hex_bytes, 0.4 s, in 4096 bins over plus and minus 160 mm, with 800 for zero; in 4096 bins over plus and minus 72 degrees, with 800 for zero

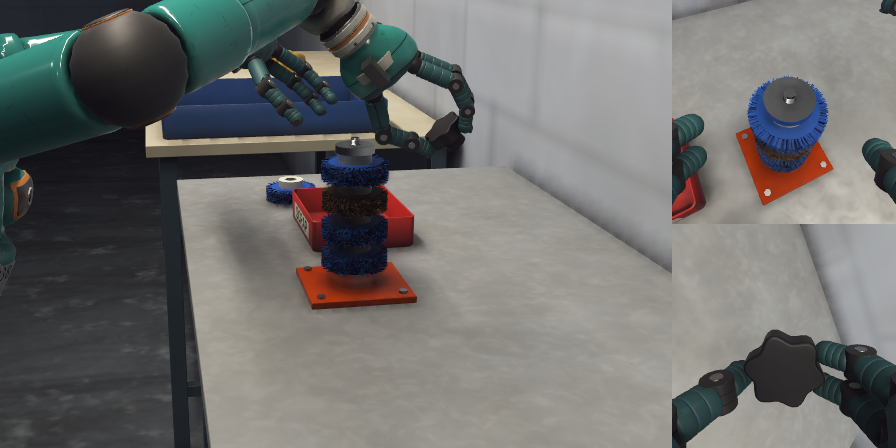R 123 216 1081, 68 72 16, 73 -65 -21, 37, tips 0 -28 145, 12 27 147, -12 25 146. L -36 220 1253, 69 70 -21, -29 0 -96, 104, tips 0 61 145, 12 -60 147, -12 -60 147. Base. Camera 464, 0 29 96, 100 0 0

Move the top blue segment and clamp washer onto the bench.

7A782982C7BC80D83CD218008008008008008008008008008318258F07FE7FC8092DA800800800800800800800800800800800800
